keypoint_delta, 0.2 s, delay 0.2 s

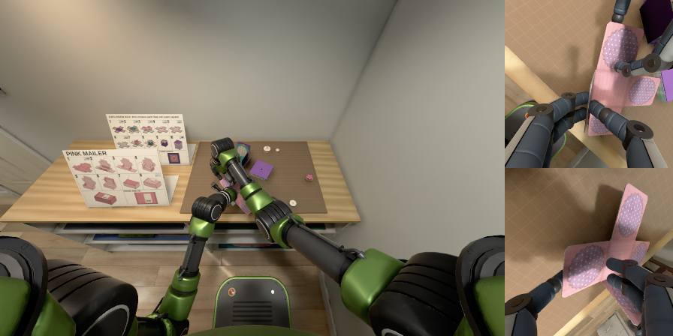R -127 716 471, 22 95 -22, 80 -30 -51, 45, tips 0 -31 146, 12 30 146, -12 31 147. L -102 702 368, -3 92 40, 73 -25 64, 0, tips 0 7 145, 12 -6 146, -12 -7 146. Base. Head 0 52. Camera 807, 0 79 62, 100 0 0

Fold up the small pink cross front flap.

R516519502499501500506496496t500499500i500500500m500501500 L468523532541511459543511458t500492496i500507497m500508497 B500500500
